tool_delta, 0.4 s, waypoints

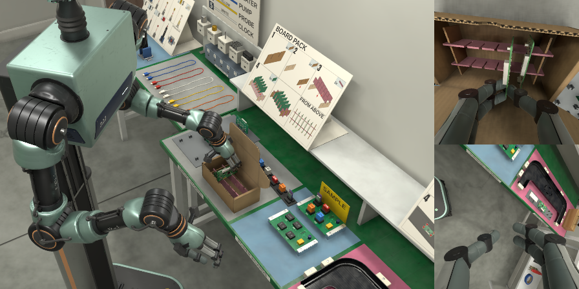R -23 1050 733, 49 87 2, 83 -46 -31, 20, tips 0 -19 145, 12 18 146, -12 18 146. L 56 1255 1288, 36 93 13, -56 10 82, 0, tips 0 7 145, 12 -6 146, -12 -7 146. Base. Camera 1341, 0 67 75, 100 0 0

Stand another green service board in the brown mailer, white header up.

R500500500500500500501t500500500i500500500m500500500 L504501509t500489495i500510495m500508496 B500500500
